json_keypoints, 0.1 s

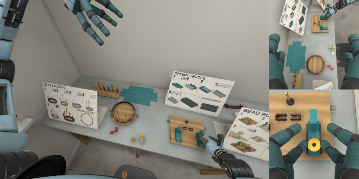R 398 -374 77, 71 0 -71, 0 -100 0, 43, tips 19 -29 131, 19 30 131, -19 19 134, -19 -19 134. L 455 163 644, 9 -73 -68, -99 -2 -11, 112, tips 19 66 131, 19 -66 131, -19 -66 131, -19 66 131. Base. Camera 130 16 732, 66 14 -74, 21 -98 0
{"right": {"points": [312.9, -373.8, 162.2, 397.7, -343.0, 77.1, 397.4, -405.7, 77.3], "thumb": [18.6, -29.2, 130.8], "index": [18.6, 29.7, 131.4], "middle": [-18.6, 19.1, 133.8], "ring": [-18.6, -19.1, 133.9]}, "left": {"points": [444.4, 250.4, 725.1, 389.5, 161.5, 636.8, 520.4, 164.1, 650.9], "thumb": [18.6, 66.1, 131.0], "index": [18.6, -66.2, 131.0], "middle": [-18.6, -66.2, 131.0], "ring": [-18.6, 66.1, 131.0]}, "base": [0.0, 0.0, 0.000]}

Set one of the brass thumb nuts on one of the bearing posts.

{"right": {"points": [312.8, -373.5, 162.3, 397.5, -343.4, 76.8, 397.0, -405.8, 77.2], "index": [18.6, 29.5, 131.4], "middle": [-18.6, 8.1, 130.9], "ring": [-18.6, -7.6, 130.6]}, "left": {"points": [444.0, 250.8, 725.1, 389.1, 161.6, 636.9, 520.0, 164.3, 651.1]}, "base": [0.0, 0.1, 0.000]}
